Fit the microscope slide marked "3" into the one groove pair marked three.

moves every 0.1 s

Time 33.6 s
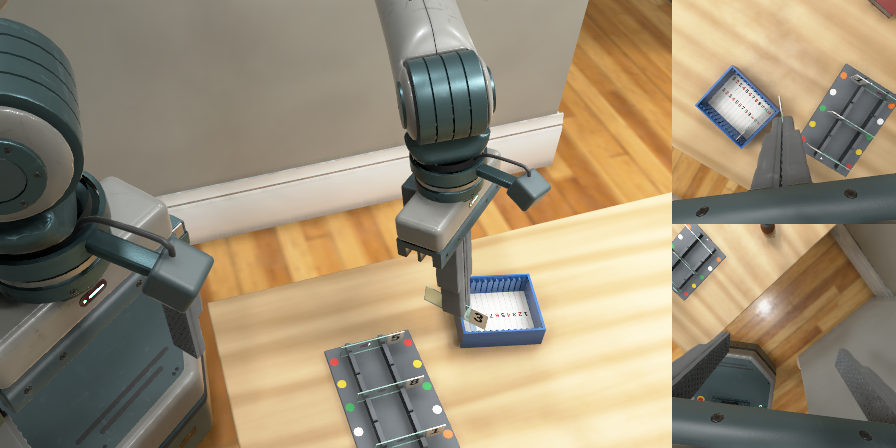C546 R464618317500600500447500415128e381562300 L534662375514599490441500419000e503590464

L530500516500538500500e504500514
L530501516499539500500e503502511
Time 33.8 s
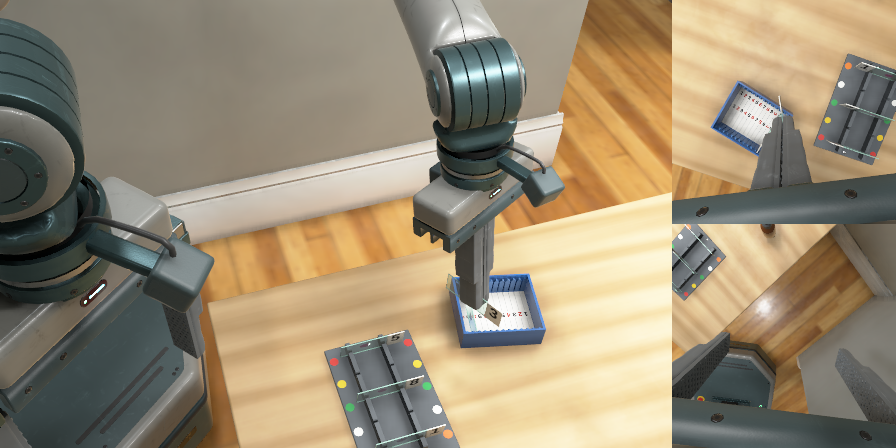C546 R464618317500600500447500415128e381562300 L539663378511599487425500434000e504590467

L529503517499539500500e502503507
L528504517500538499500
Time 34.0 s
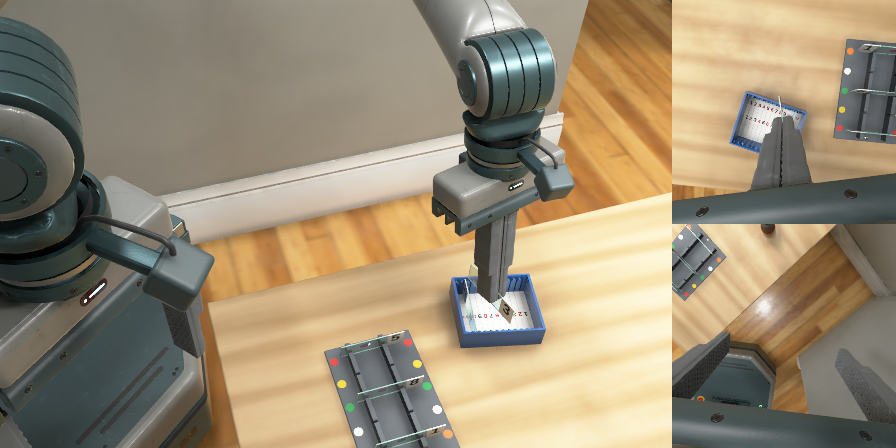C546 R464618317500600500447500415128e381561300 L543663380508599485415499448000e505590469

L525506516500534499500
L522507513500530499500
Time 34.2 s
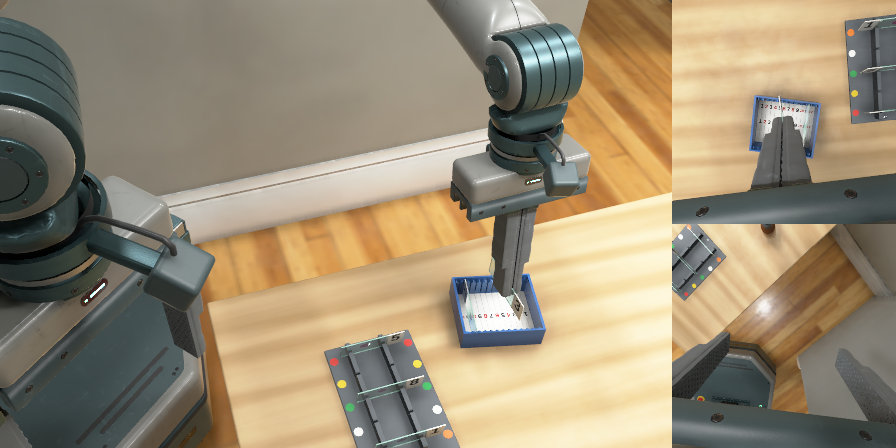C546 R464618317500600500447500415128e381562300 L548664382505599484406500467000e505591469

L516508511500523499500
L512508508500518499500
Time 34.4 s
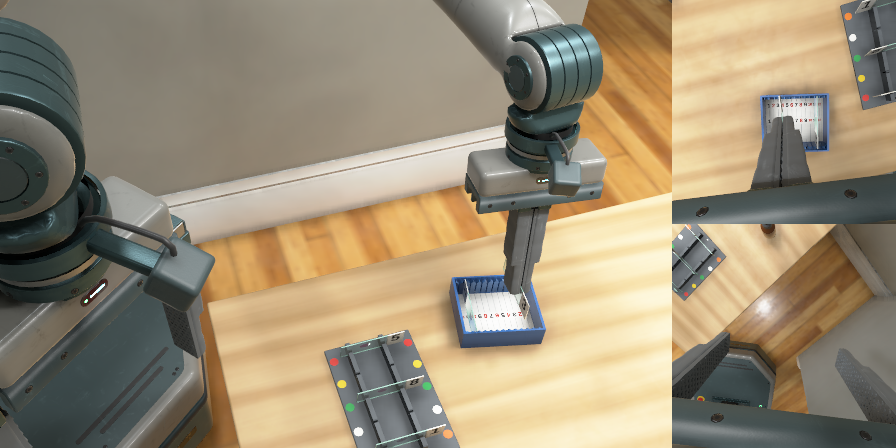C546 R464618317500600500447500415128e381562300 L552666384503599483401500484000e505592469

L507508506500511500500
L504507504500507500500
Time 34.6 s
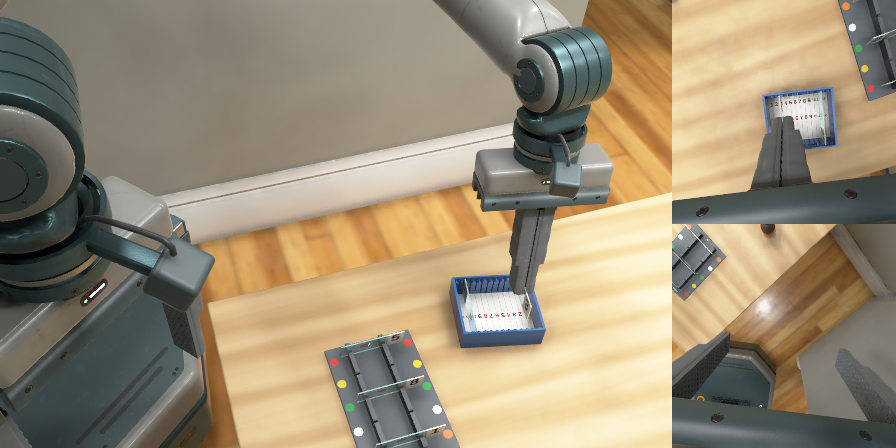C546 R464618317500600500447500415128e381561300 L553667385502599483401500490000e504592468

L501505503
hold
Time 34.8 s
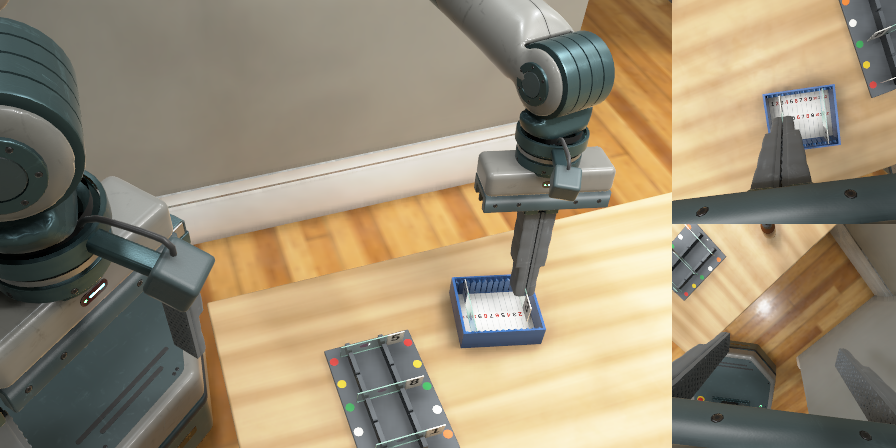C546 R464618317500600500447500415128e381561300 L553669385501599483400500492000e504593467

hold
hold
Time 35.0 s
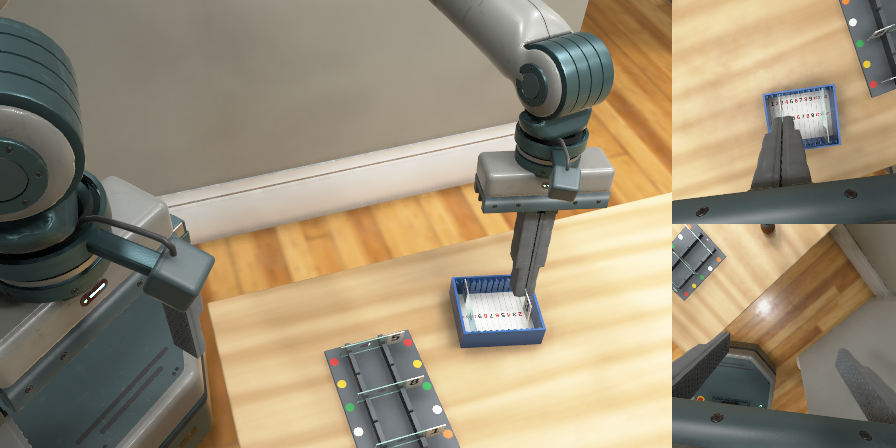C546 R464618317500600500447500415128e381561300 L553669386501599483400500492000e504593467

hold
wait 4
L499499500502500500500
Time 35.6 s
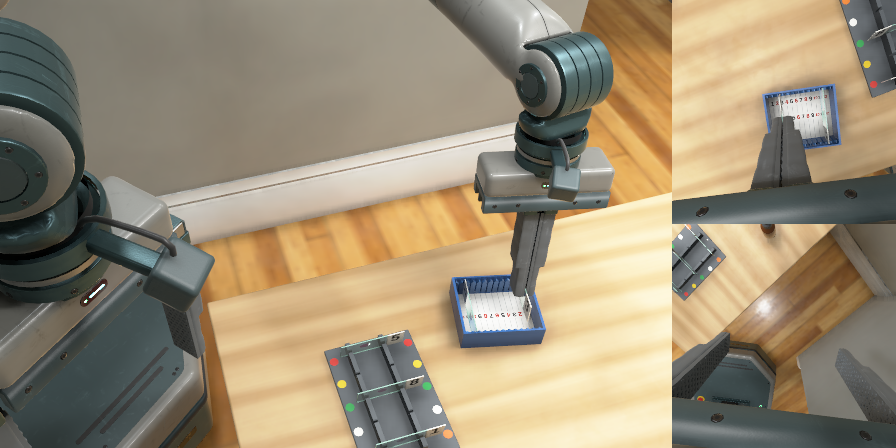C546 R464618317500600500447500415128e381561300 L553669386501599483400500492000e504593467

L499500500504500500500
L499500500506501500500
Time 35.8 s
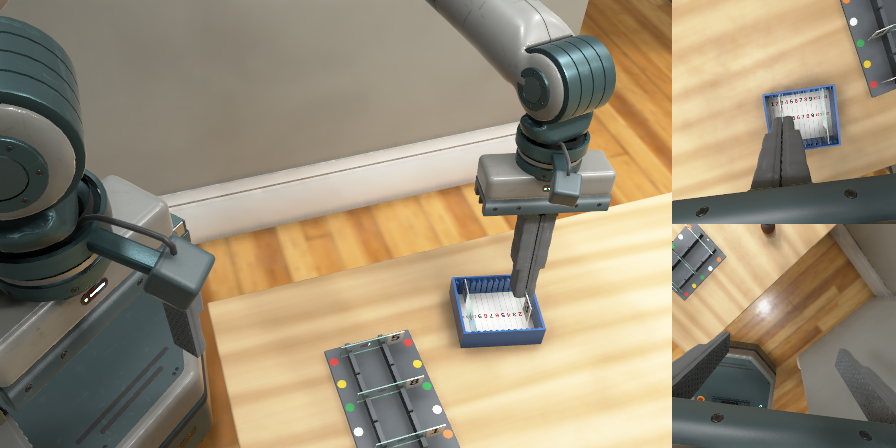C546 R464618317500600500447500415128e381561300 L553669385501599486400500492000e503593465

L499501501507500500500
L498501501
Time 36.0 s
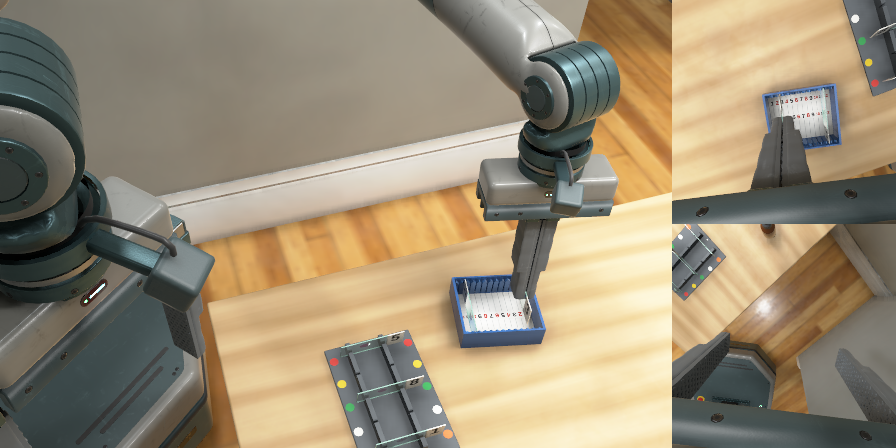C546 R464618317500600500447500415128e381561300 L553669385501599489400500493000e502592461

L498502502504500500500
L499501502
